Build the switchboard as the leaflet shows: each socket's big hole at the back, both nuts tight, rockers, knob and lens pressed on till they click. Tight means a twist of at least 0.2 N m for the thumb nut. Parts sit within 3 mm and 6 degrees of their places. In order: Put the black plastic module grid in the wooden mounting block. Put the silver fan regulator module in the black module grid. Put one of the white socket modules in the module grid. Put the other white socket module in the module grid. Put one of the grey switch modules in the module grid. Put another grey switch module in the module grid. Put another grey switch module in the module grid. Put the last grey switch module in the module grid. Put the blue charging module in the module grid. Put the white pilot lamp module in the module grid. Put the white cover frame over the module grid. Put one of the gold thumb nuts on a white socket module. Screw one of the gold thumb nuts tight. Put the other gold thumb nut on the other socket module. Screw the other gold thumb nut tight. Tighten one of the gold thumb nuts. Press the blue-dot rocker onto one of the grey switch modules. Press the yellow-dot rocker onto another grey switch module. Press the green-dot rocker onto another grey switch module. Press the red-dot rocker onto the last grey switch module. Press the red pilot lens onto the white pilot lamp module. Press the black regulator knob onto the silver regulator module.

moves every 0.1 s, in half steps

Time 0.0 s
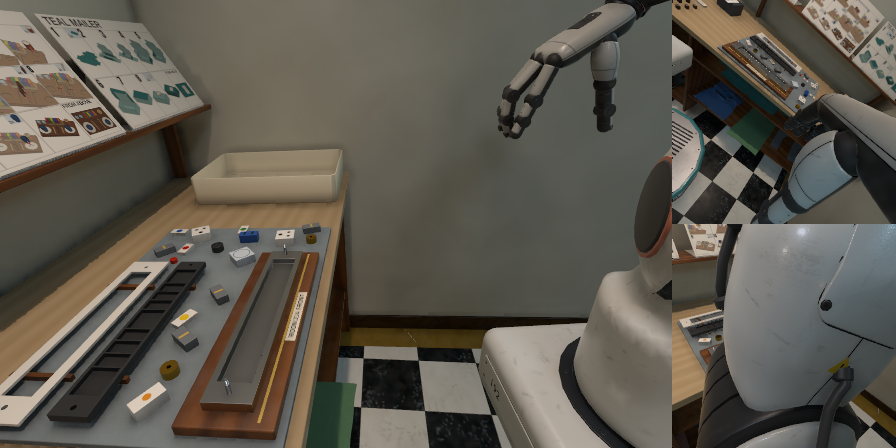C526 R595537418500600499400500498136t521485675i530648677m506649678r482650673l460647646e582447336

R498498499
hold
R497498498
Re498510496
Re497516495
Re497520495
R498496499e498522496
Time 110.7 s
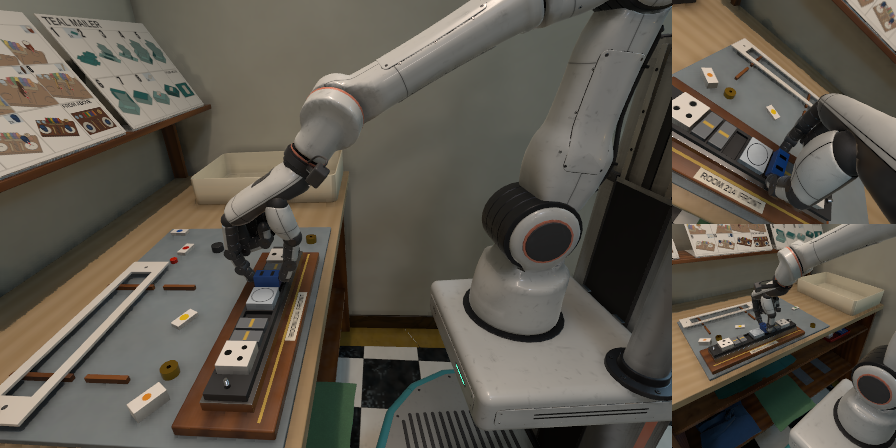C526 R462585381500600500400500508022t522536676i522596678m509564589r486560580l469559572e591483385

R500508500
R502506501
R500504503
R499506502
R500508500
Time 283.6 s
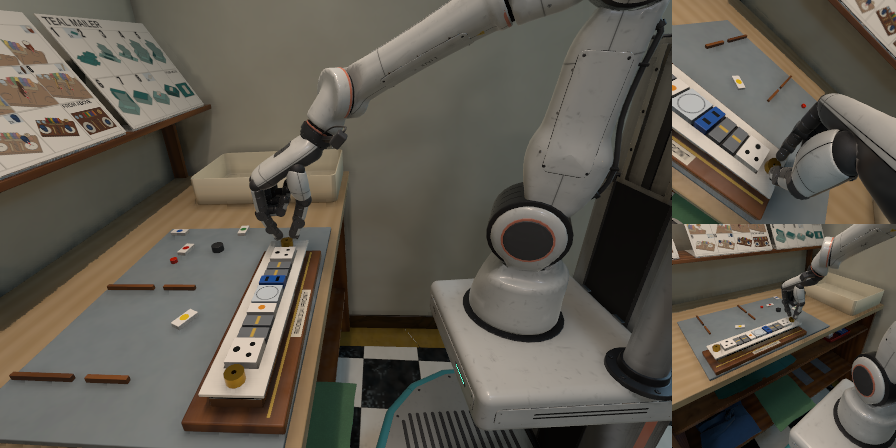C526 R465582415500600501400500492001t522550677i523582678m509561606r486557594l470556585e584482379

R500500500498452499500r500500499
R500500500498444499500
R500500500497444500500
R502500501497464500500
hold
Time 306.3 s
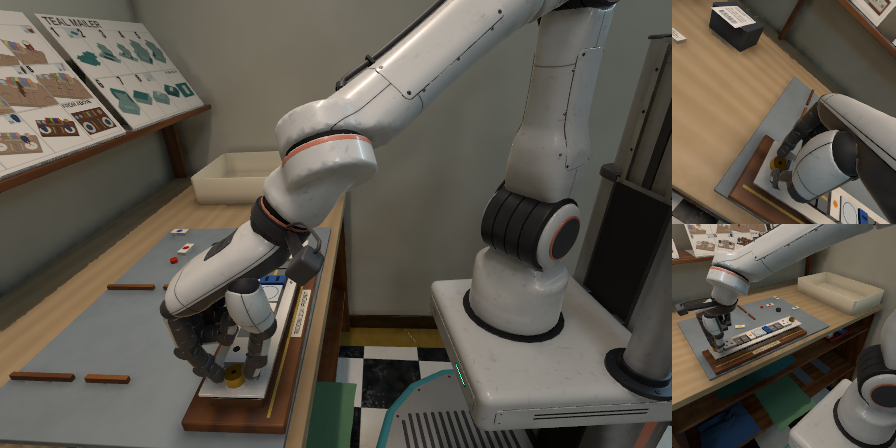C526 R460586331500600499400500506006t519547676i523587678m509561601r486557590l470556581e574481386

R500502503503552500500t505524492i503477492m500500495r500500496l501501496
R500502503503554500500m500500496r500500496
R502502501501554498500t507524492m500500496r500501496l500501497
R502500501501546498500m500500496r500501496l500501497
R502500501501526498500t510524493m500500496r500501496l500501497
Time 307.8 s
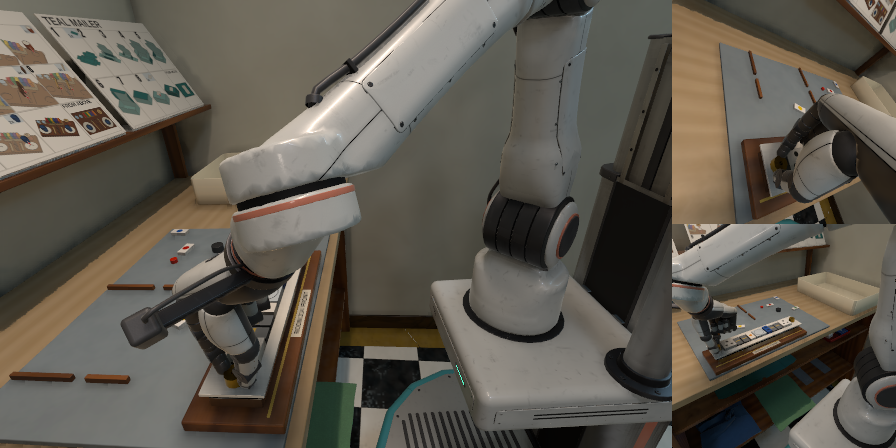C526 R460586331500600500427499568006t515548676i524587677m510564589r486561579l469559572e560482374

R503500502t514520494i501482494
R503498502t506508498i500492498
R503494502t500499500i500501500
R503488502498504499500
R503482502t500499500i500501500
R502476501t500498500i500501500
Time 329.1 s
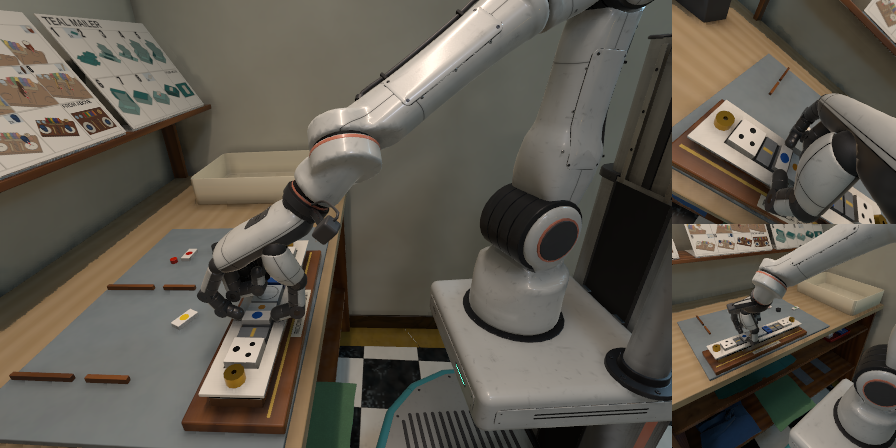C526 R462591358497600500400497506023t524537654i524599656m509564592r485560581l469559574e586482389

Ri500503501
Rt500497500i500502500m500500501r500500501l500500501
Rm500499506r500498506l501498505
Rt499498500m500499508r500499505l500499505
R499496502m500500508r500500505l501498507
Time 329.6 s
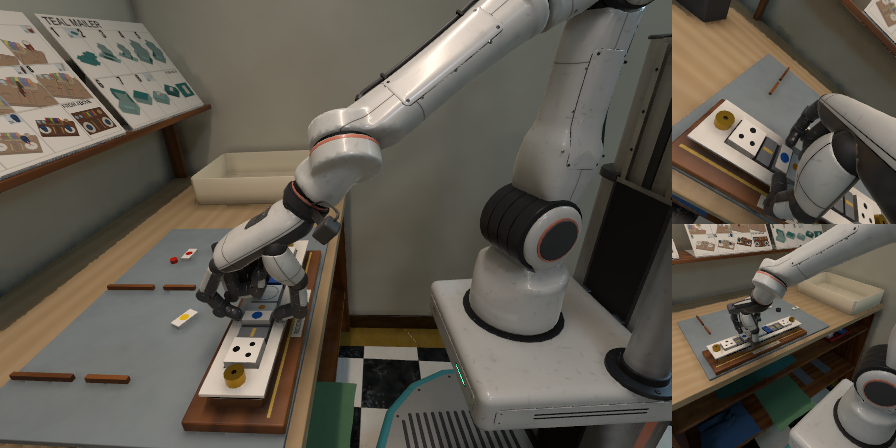C526 R462591358497600500400497505028t524533654i524601656m509563598r486559586l469558578e586482389

R499480502m500499507r500501504l501498505
R496464502500496500500r500500503l501498504
R485466506500486500500r500500503
R472478513498478499500m500500501r500499502l501500502
R466490517500474497500r500499502
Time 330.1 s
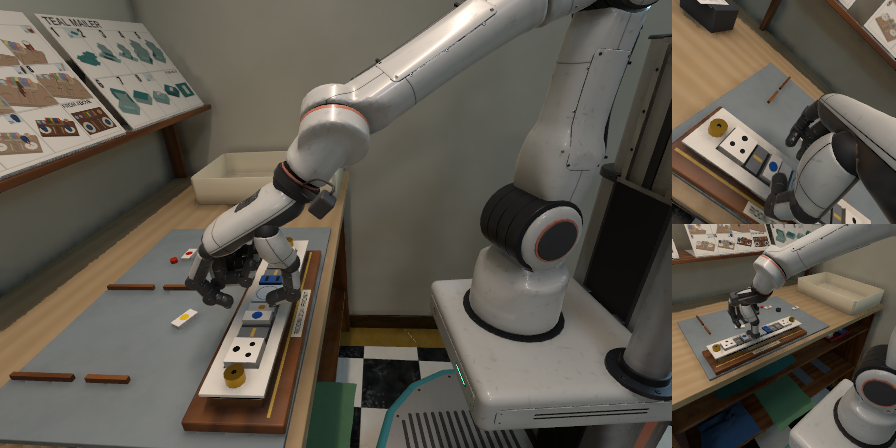C526 R459585360497600500400497496028t523532654i524601656m509562605r486559592l470555584e586482388

R466494517500472500500
R466498517500472500500r500499501
R465500518500472500500r500499501
R465500518499472502500r500499501
R462498519499470502500
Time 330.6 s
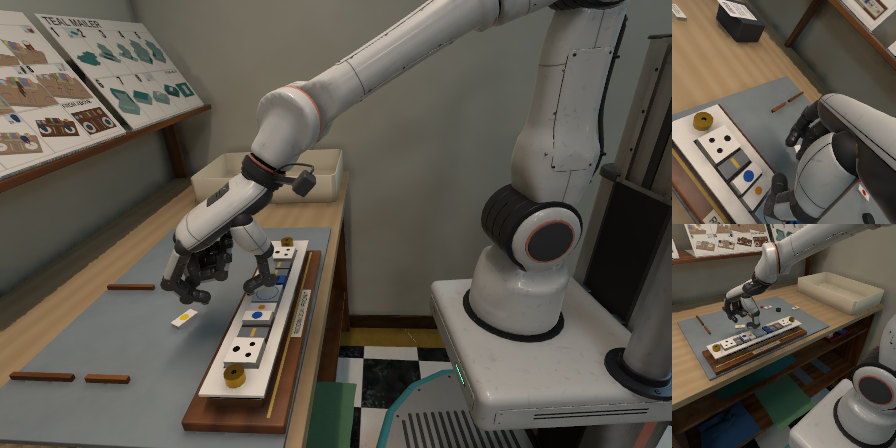C526 R449584364499600500405499469028t523532654i524601656m509562605r486557593l470555585e575481385

R460498519500468500500
R458500521500466500500
R458500521500464500500
R457498519500464500500
R458500518500466500500
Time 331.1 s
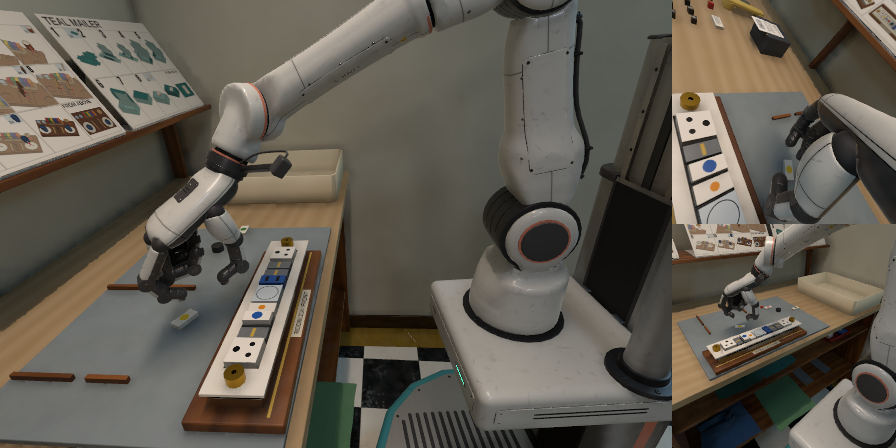C526 R438584369499600500420499440028t523532654i524602656m509562605r486557594l470555585e557482386

R460502519500466500500
R461502520500466500500
R460508519500466500500
R460516519498468499500
R468532515498474499500
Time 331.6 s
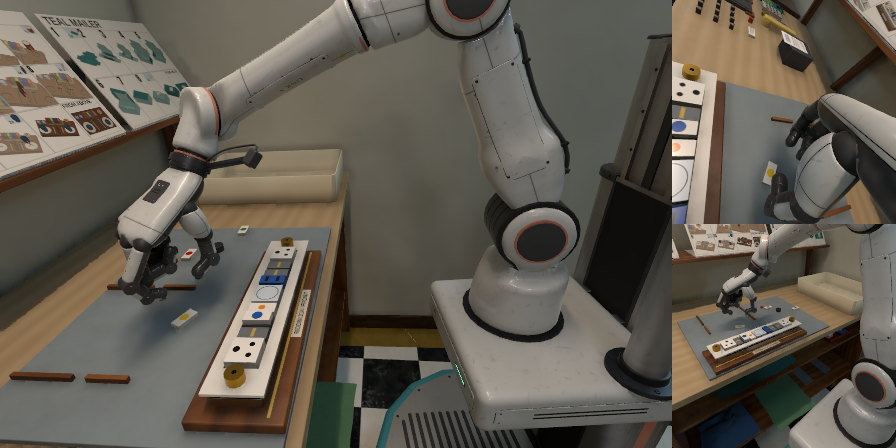C526 R426586374500600500444500417028t523532654i524602656m509562605r486557594l470555585e537488390

R481550511500484500500
R493554505500492500500
R499544502
R503526500
R503508500
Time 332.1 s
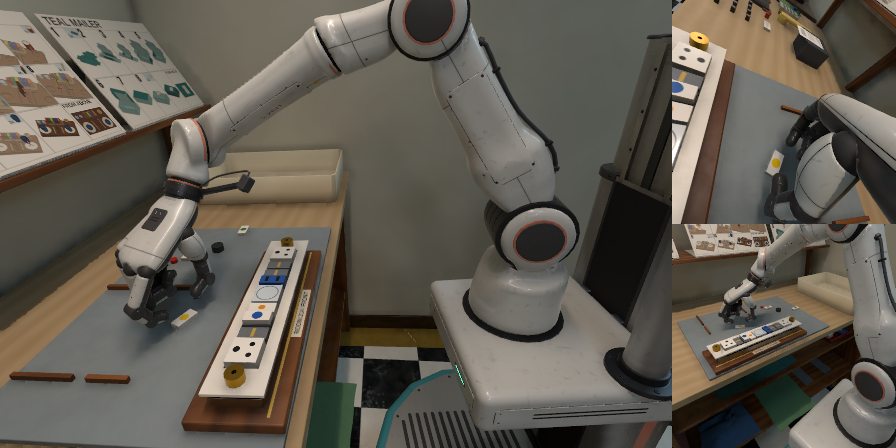C526 R423598375501600500451500413028t523532654i524602656m509562605r486557594l470555585e528493392

hold
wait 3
R503498500
hold
hold
R503508500
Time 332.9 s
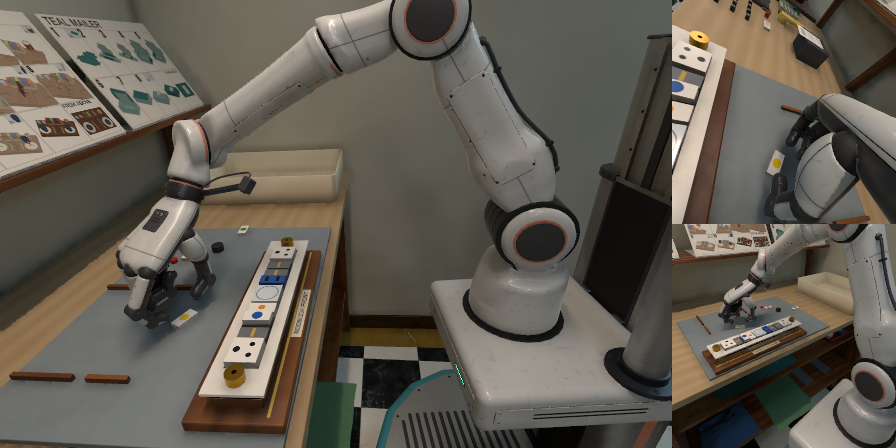C526 R423598375500600500451500413028t523532654i524602656m509562605r486557594l470555585e528492392

R503520500502502501500
R503526500
R502522501
R502514501
R502510501
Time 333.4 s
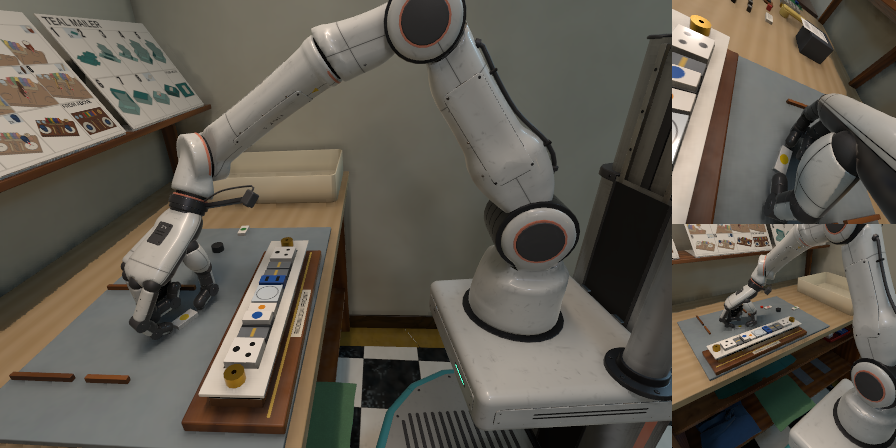C526 R423604375500600501450501413028t523532654i524602656m509562605r486557594l470555585e527493392

hold
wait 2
Rt501507500i500495500
hold
hold
Rt500498500i500500501
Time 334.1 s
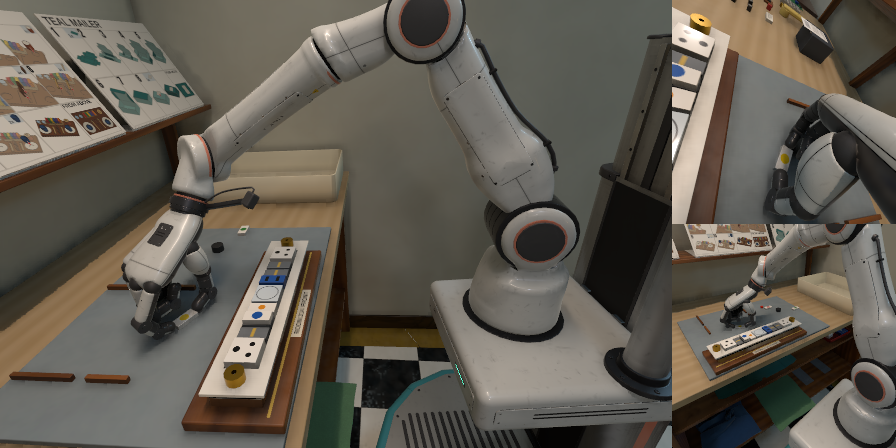C526 R423604375500600501450500413021t524538654i524598656m509562605r486557594l470555585e527493392

Rt499500500i500498500m500500499r500500499l500500498
Rt500502499i501497499m500500495r500500496l501500496
Rr500500496
Rt500503499i500496499m500500495r500500496l501501496
Rm500500496r500500496l501501496
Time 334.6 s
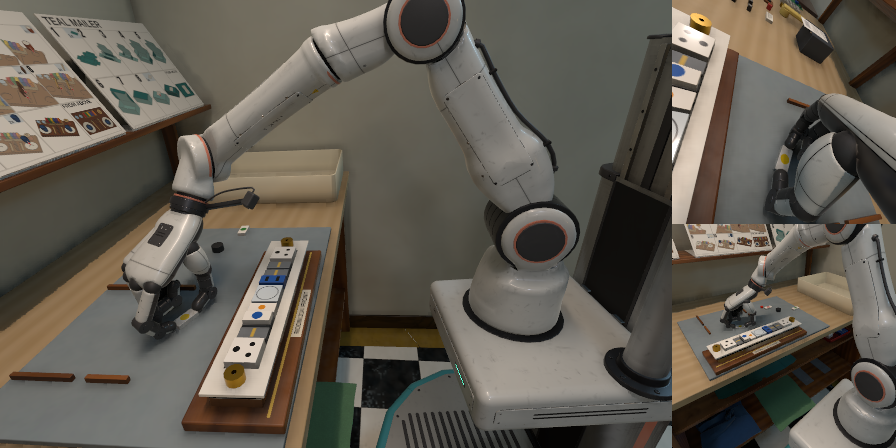C526 R423605375500600501450501413020t524538654i524596656m509562600r486557589l470556580e527493392

Rm500500496r500501496
Rm500500496r500501496l500501497
R502496501t501503499m500500496r500501496l500501497
R502494501m500501497
R502488501m500501497r499502498l500501498
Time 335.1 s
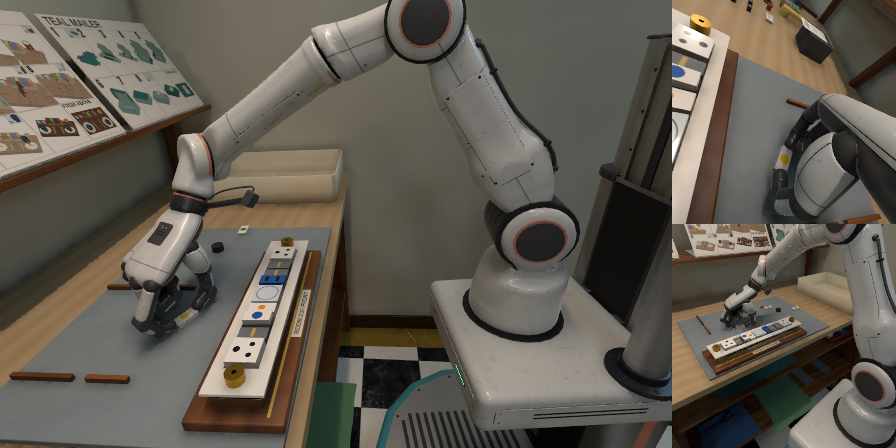C526 R423604375500600501450501413020t524538654i524596656m509562593r486558583l470558575e527493392

R503484500
R501478498
R500474500
R502466501
R502456501
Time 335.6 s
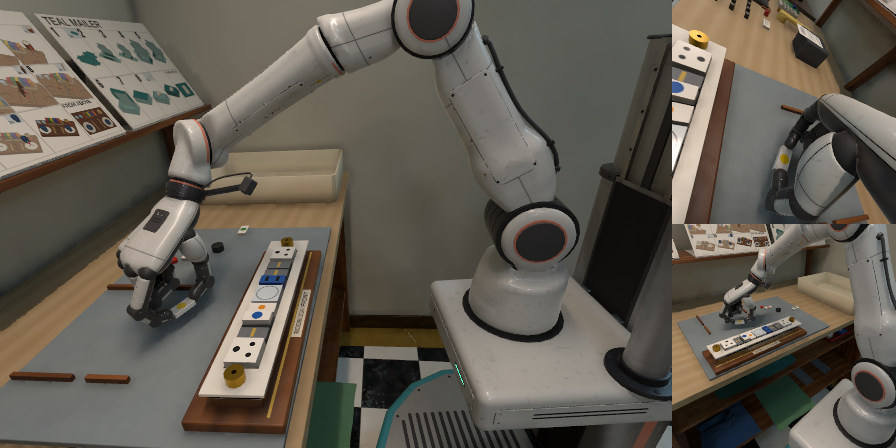C526 R424597375500600501450500413021t524538654i524596656m509563591r486559582l469558574e529492392

R504446498500502500500
R511438496498508499500
R521442489500516500500
R533462480500526500500
R541482474500534500500
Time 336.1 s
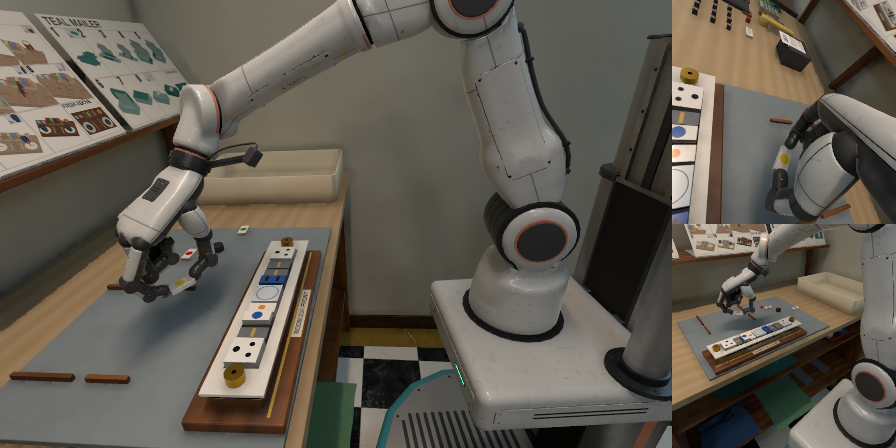C526 R428585372500600500440500420021t524538654i524596656m509563591r486559582l469558574e540487389

R545492475500536500500
R545496475500534500500
R544498473500534500500
R543498475500534500500
R544498476501534498500
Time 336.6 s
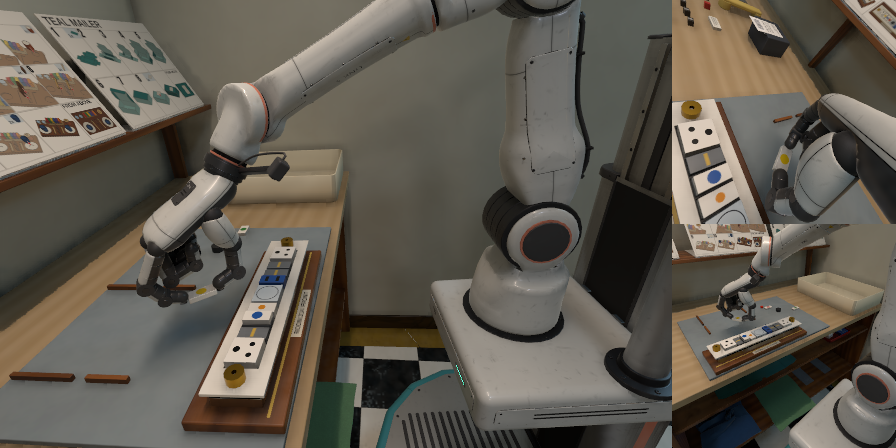C526 R440584365500600500415500448020t524538654i524596656m509563591r486559582l469558574e560481385

R544498476501534498500
R544498473502534501500
R541498474502532501500
R539498477500530500500
R536498480500528500500
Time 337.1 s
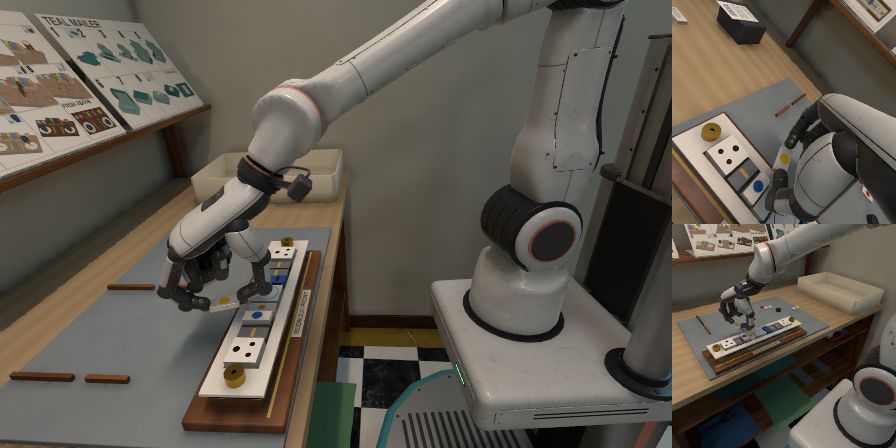C526 R451584358500600500403500477020t524538654i524596656m509563591r486559582l469558574e576481385

R536498480501528498500
R534498479500528497500
R534500479498530499500
R534504479501528498500
R525512484501522498500
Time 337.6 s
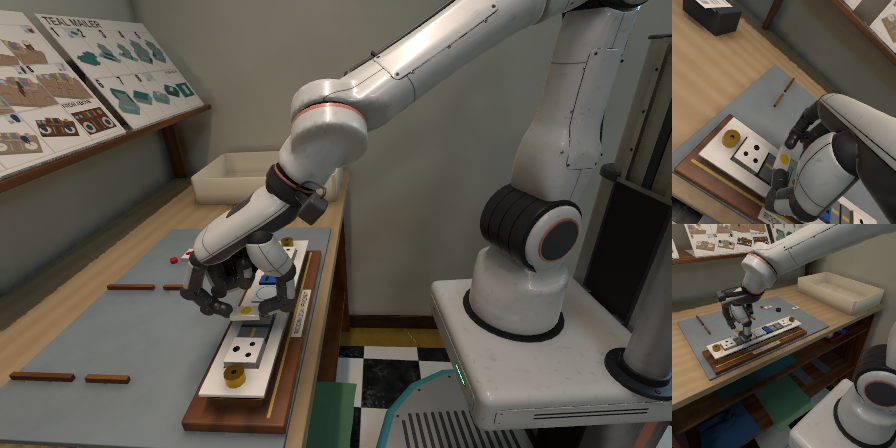C526 R461584352500600500400500503020t524538654i524596656m509563591r486559582l469558574e584481389

R513522493501512498500
R507520498
R503510500
hold
hold
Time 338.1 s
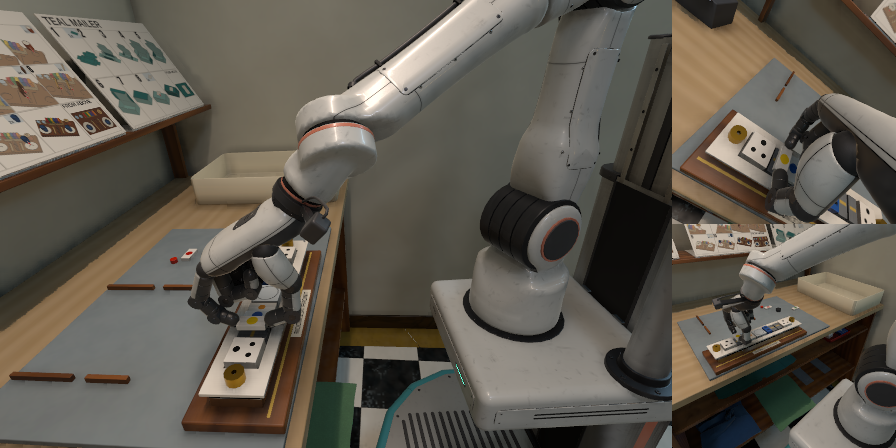C526 R462588352500600500400500506020t524538654i524596656m509563591r486559582l469558574e583481389

hold
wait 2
R499500502
hold
hold
R500500500499502502500
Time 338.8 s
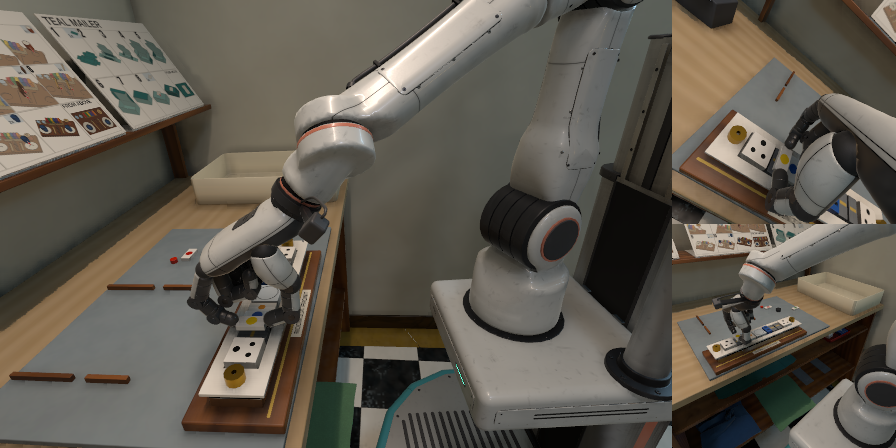C526 R462588352500600500400500506020t524538654i524596656m509563591r486559582l469558574e583481389

R500502500
R500504500499502502500t499503500r500501499
R500506500499500502500
R500508500
R500508503
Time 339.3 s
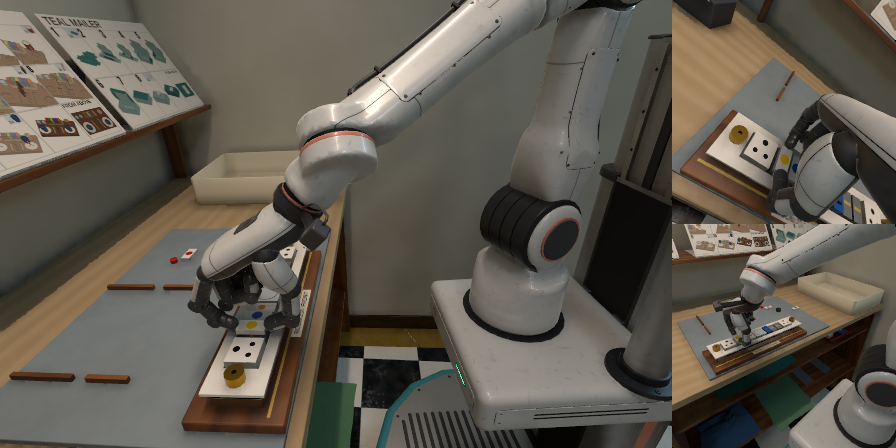C526 R461590351499600499400499507020t523538655i524596656m509563591r486560581l469559574e582481389

R500506503
R502508501
R500508500
R500510500
R502510501
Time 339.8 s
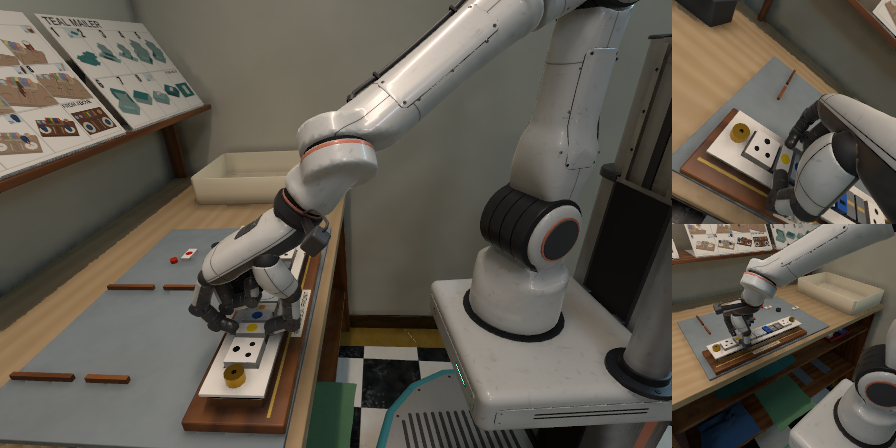C526 R461591351499600499400499507020t523538654i524596656m509563591r486560581l469559574e581481388

R502510501
R502508501
R502502501
R502498501
hold
R502500501
hold
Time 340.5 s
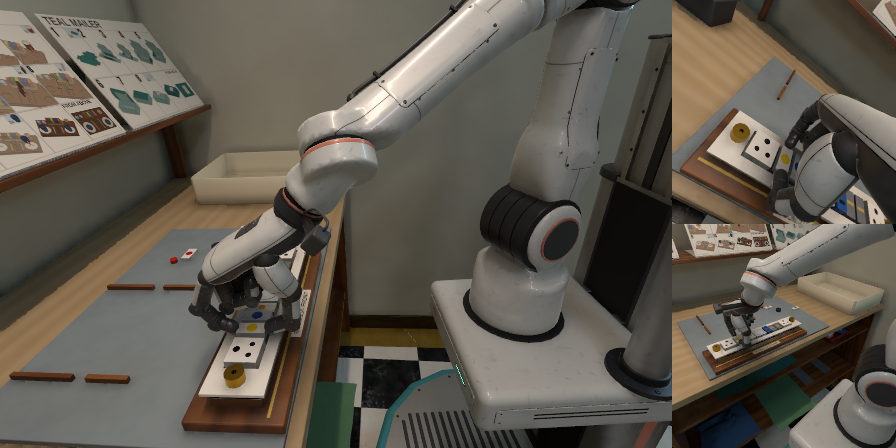C526 R461591351499600499400499507021t523538654i524596656m509563591r486560581l469559574e581481388

hold
Rt500502500i500498500
Rt500499500i500499500
Ri500501500
Rt500498500i500502500
Rt500498500i500503500
Rt500497500
Rt500497500i500502500m500500502r500499501l500500501
Rm500499507r500498506l500498505
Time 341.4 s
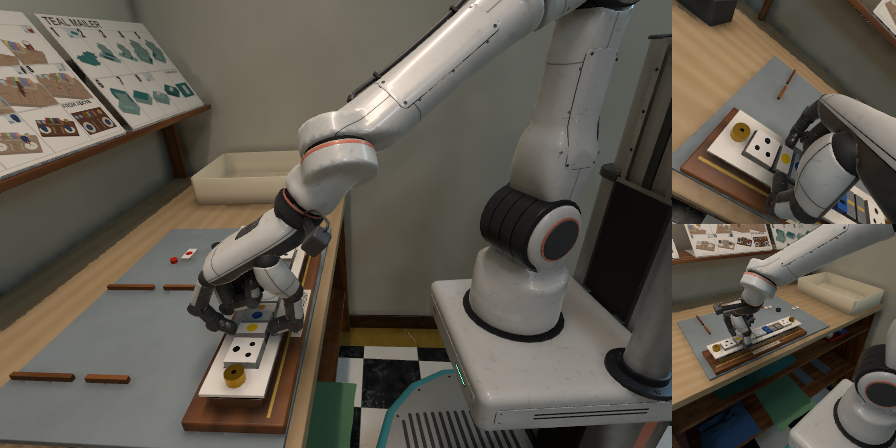C526 R461591351499600499400499507027t523533654i524600656m509563593r486559582l469558575e581481388

Rt500498500m500499510r500499506l500499505
Rm500500509r500499503l500500505
R500488503m500500506r500500503l500500504
R499468504m500500504r500500503
R494462521500510500500r500500503l501500502
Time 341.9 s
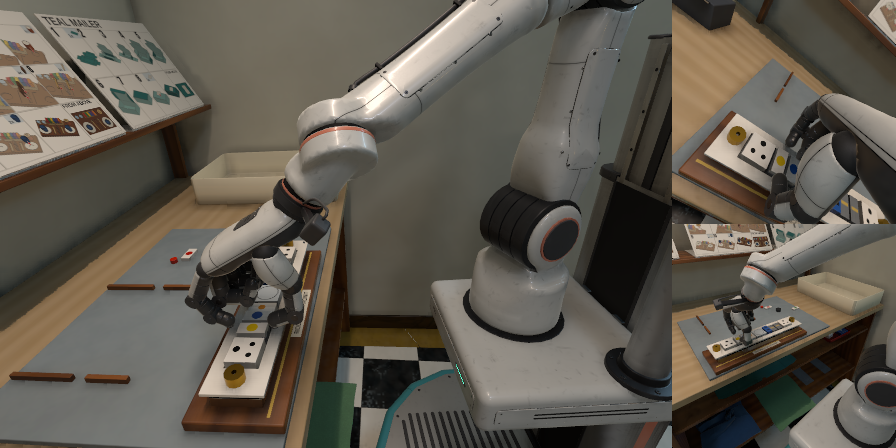C526 R461587352499600499400499508028t523532654i524601656m509562605r486558590l469557582e583481389

R485472552500522500500r500500503l501499502
R479486578500530500500r500500503
R476492588500536500500
R475498590501538498500r500499502l501499501
R475500590503536500500
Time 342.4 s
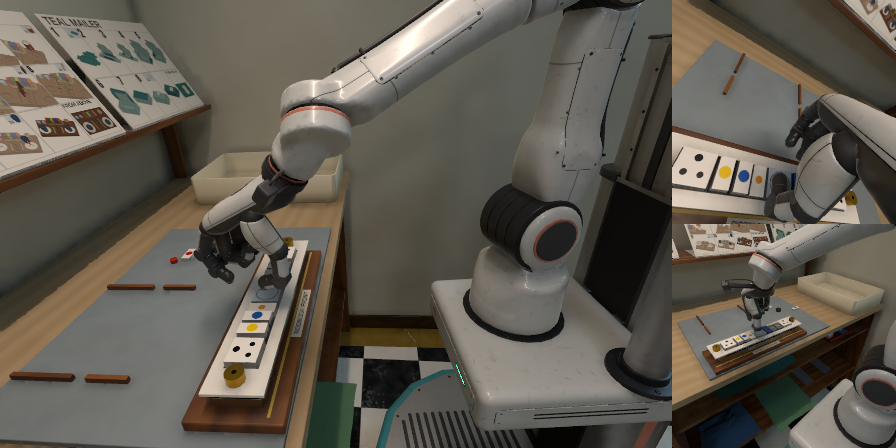C526 R455584373500600498407500538028t523532654i524601656m509562605r486557594l470555585e582481387

R475500590503536500500
R476500588503538500500
R475500590504538501500
R475500590504536501500
R475500590503536500500
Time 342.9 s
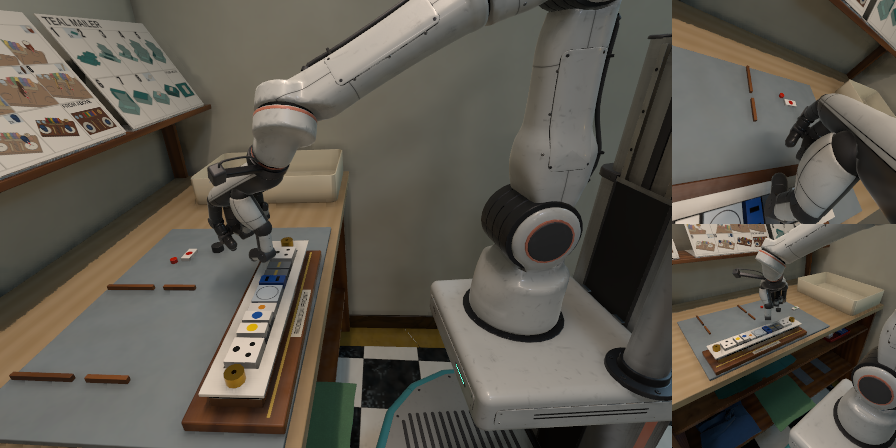C526 R448584397500600498425501567028t523532654i524601656m509562605r486557594l470555585e573481385

R475502590503538500500
R474500591504538501500
R475500590504536501500
R475500590503536500500
R476500588503536500500
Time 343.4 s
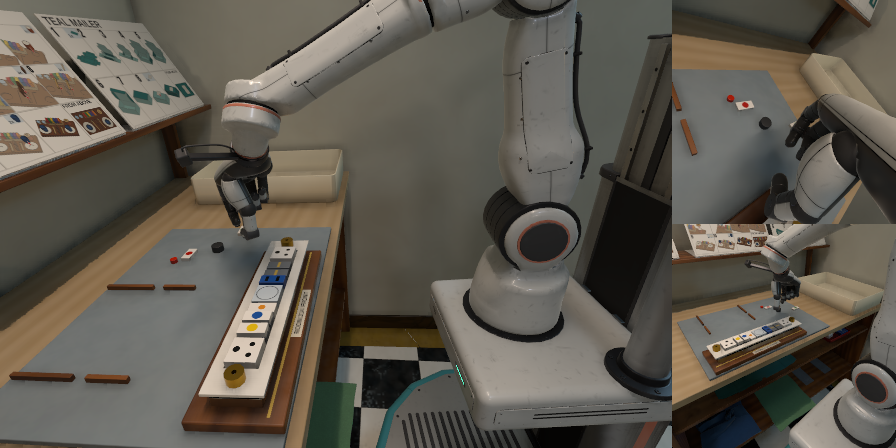C526 R441584422500600499453501588028t523532654i524601656m509562605r486557594l470555585e559482386

R475500590503538500500
R476500588503538500500
R475500590503536500500
R474500589503536500500
R475506587503536500500
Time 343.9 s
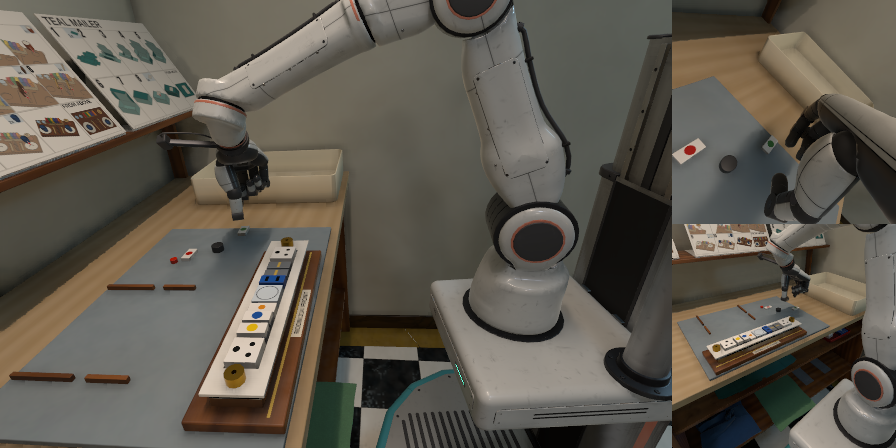C526 R434584446500600498486502599028t523532654i524601656m509562605r486557594l470555585e541486392

R477514584503534500500
R484530566503528500500
R491550541503518500500
R496558518
R501550506
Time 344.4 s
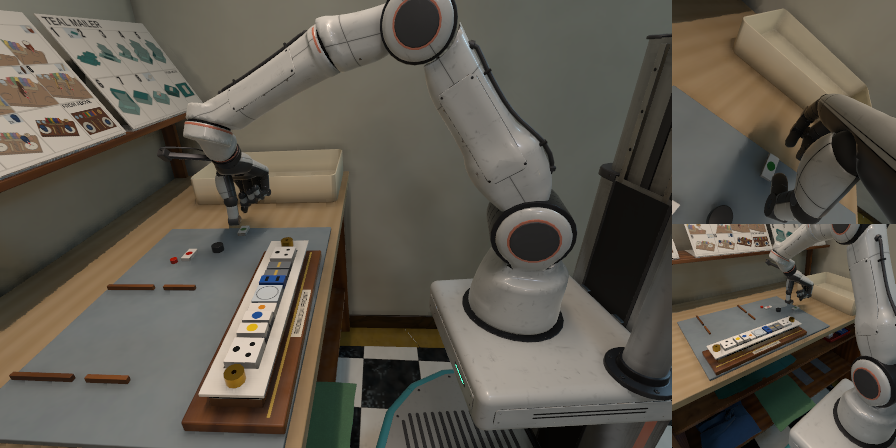C526 R430595458501600499503501600028t523532654i524601656m509562605r486557594l470555585e527494399

R503532500
R501514498502500501500
hold
hold
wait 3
R504498498
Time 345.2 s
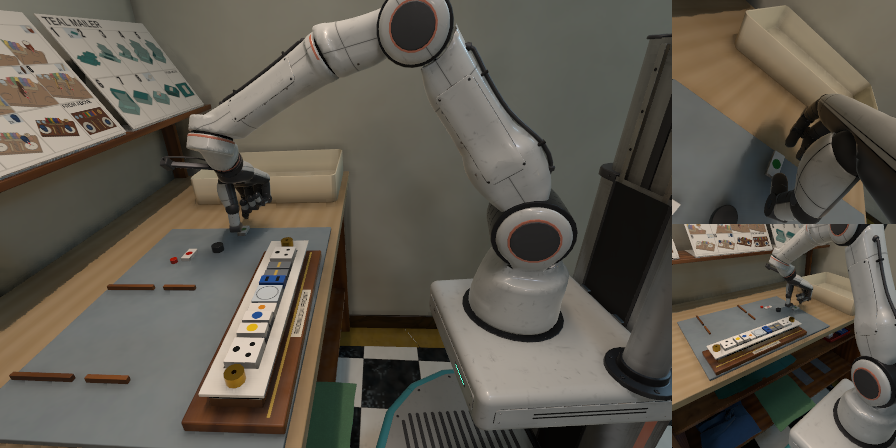C526 R430598458500600500503500600028t523532654i524601656m509562605r486557594l470555585e526495399

R504496498
hold
hold
hold
R501510498
R500522497499502502500
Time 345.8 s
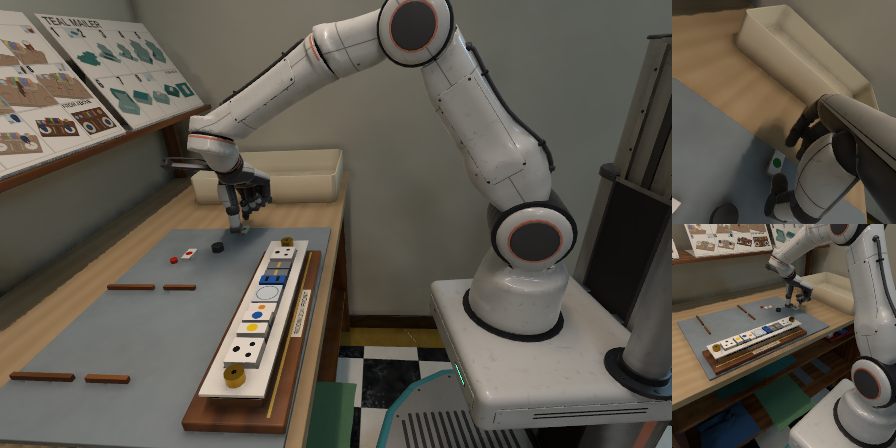C526 R430600458500600500503500600028t523532654i524601656m509562605r486557594l470555585e526495399

R501526498
R502522501
R502514501
R501508498
R501502498
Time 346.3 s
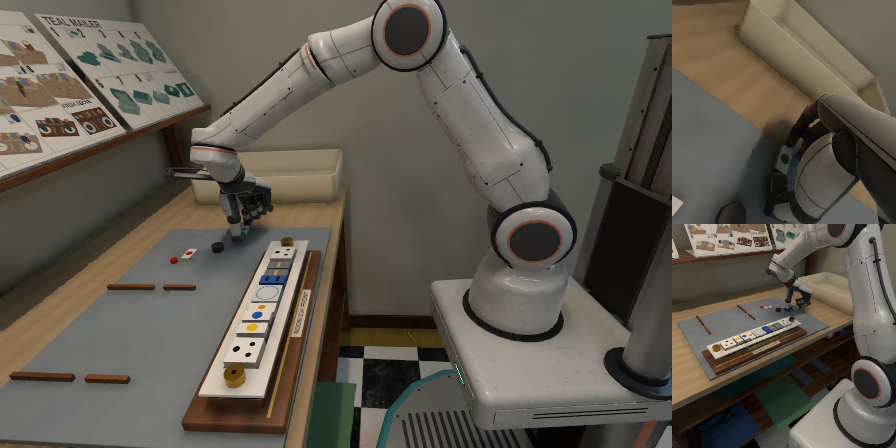C526 R430605458500600499504501600028t523532654i524601656m509562605r486557594l470555585e524496399

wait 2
Rt501507500i500495500
hold
Ri500495500
Rt500498500i500499499
Rt500500499i500497499m500500499r500500498l500500499
Rt500502499i501496498m500499495r500500496l501500496
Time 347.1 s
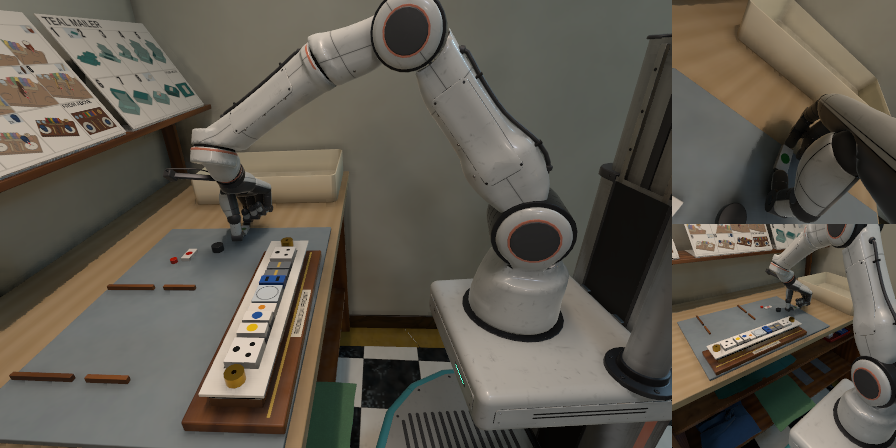C526 R430605458500600499504501600022t524537654i524598657m509562604r486557593l470555584e524496399

Rr500500496
Ri501495499m500500495r500500496l501501496
Rm500500495r500500496l501501496
Rm500500496r500500496
Rm500500496r500501496l500501497
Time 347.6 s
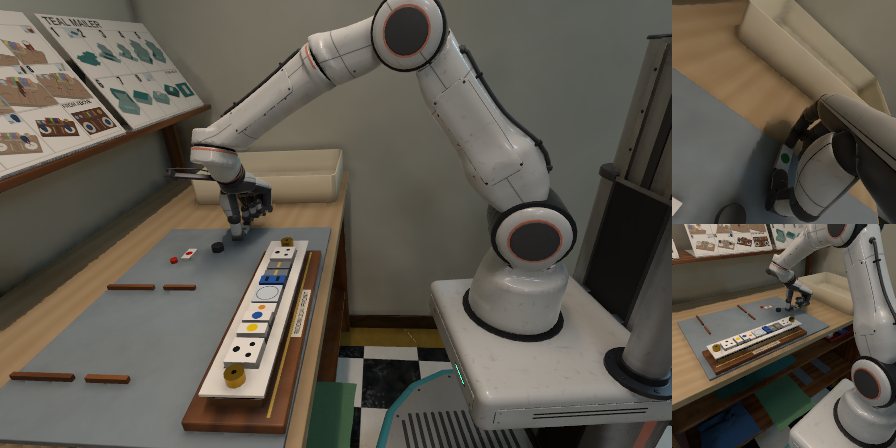C526 R430605458500600499504501600021t524537654i524597657m509561596r486557586l471556578e524496399

Rm500501496r500501497l500501497
R501494498r499501497
R501488498m500502498r499502498l500501498
R501482498
R501476498t501503500r500502499l500501499
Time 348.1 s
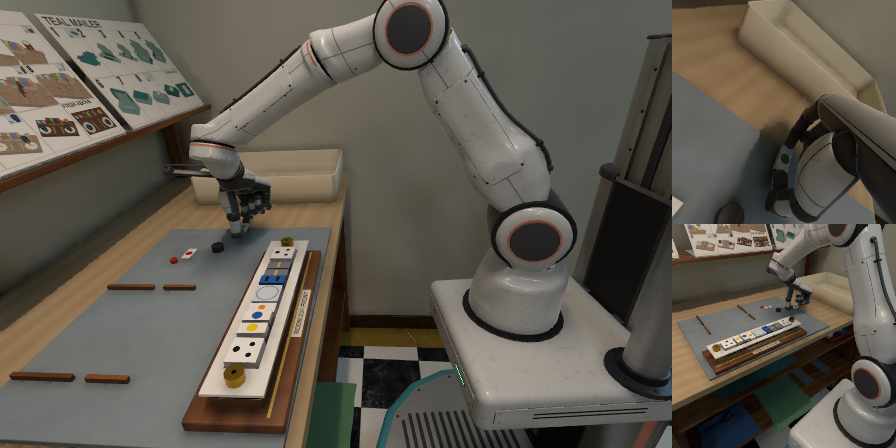C526 R430602458500600499504501600022t524537654i524596656m509563592r486559582l469558574e525496399

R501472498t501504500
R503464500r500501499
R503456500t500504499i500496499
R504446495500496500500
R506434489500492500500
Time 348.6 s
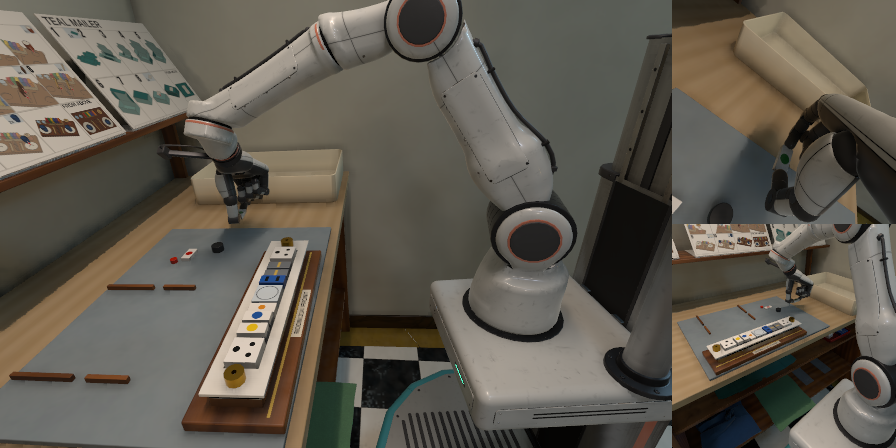C526 R430591457499600500502500600021t524537655i524596657m509564592r486560581l469559574e529493398

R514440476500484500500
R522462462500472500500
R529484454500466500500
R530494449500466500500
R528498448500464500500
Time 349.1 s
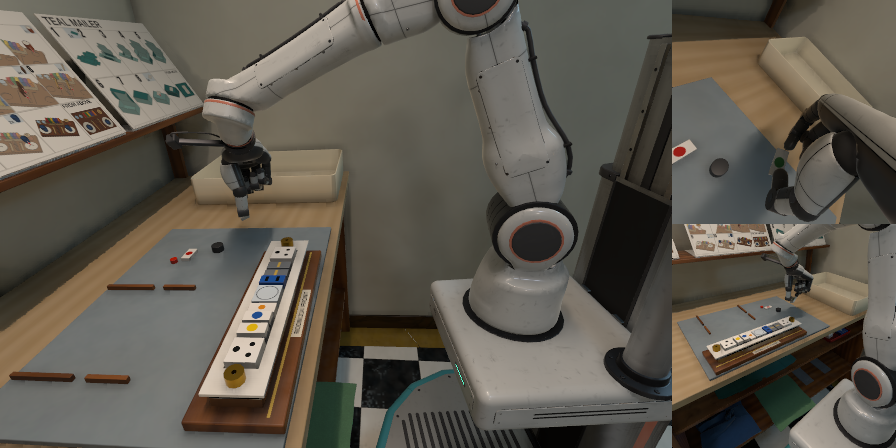C526 R437584446500600500475500597017t524540654i524593656m509564592r486560581l469559574e543486392

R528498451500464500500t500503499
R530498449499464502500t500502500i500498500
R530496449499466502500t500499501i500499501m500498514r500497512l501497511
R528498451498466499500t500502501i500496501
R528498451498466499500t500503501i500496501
